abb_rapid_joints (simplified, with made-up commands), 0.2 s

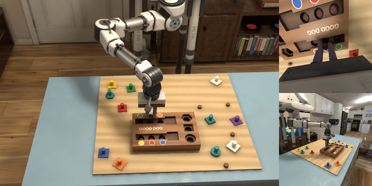R joints 67 97 -90 106 97 -88 38, 715 -118 85, 0 0 -100, 0 -100 0, 18. Torso joints 612. Base. Camera 1589 -194 1093, -71 2 -71, 3 100 0
MoveAbsJ [66.9,97.1,-90.1,105.5,97.0,-88.1,38.3], v10, fine, tool0;
g_MoveTo 17.8;
Set_torso [612.4];
Set_base [0.0,0.0,0.0];

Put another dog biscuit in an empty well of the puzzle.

MoveAbsJ [66.2,96.7,-90.4,104.3,96.3,-87.9,37.7], v50, fine, tool0;
g_MoveTo 14.4;
Set_base [0.0,-0.1,0.0];
